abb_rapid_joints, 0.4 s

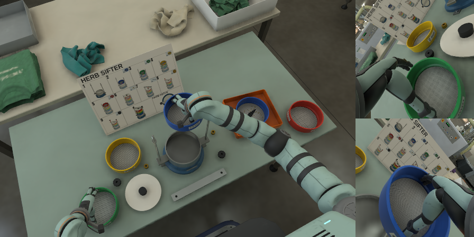R joints 67 18 -32 79 65 -112 79, 606 -37 220, -8 3 -100, 100 6 -8, 81, tips 0 -18 96, 19 110 89, 3 110 91. L joints 16 71 -23 98 82 -50 14, 476 404 70, 0 0 -100, -94 34 0, 81, tips 13 18 99, 18 -96 100, 4 -97 101. Torso joints 256. Base. Camera 194 154 1062, 43 -18 -89, -43 -90 -3
T_ROB_R: MoveAbsJ [66.6,17.6,-31.5,79.0,64.6,-112.0,79.3], vmax, fine, tool0;
T_ROB_R: g_MoveTo 80.6;
T_ROB_R: Set_thumb [0.4,-17.5,96.3];
T_ROB_R: Set_index [18.9,110.2,89.2];
T_ROB_R: Set_middle [3.1,110.3,91.1];
T_ROB_L: MoveAbsJ [15.8,71.2,-23.0,98.4,82.1,-49.7,13.5], vmax, fine, tool0;
T_ROB_L: g_MoveTo 80.6;
T_ROB_L: Set_thumb [12.9,18.3,99.3];
T_ROB_L: Set_index [18.0,-96.5,100.2];
T_ROB_L: Set_middle [3.5,-97.2,101.1];
Set_torso [255.7];
Set_base [0.0,0.0,0.0];

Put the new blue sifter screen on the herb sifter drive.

T_ROB_R: MoveAbsJ [57.2,14.2,-37.1,89.1,60.8,-114.2,87.4], vmax, fine, tool0;
T_ROB_R: Set_thumb [11.3,-50.3,60.8];
T_ROB_R: Set_index [20.9,121.2,79.3];
T_ROB_R: Set_middle [3.0,131.9,70.2];
T_ROB_L: MoveAbsJ [15.8,71.2,-23.0,98.3,82.0,-49.7,13.4], vmax, fine, tool0;
T_ROB_L: Set_thumb [13.5,18.8,99.2];
T_ROB_L: Set_index [18.1,-96.6,100.1];
T_ROB_L: Set_middle [3.5,-97.4,101.1];
Set_base [-0.1,0.1,0.0];
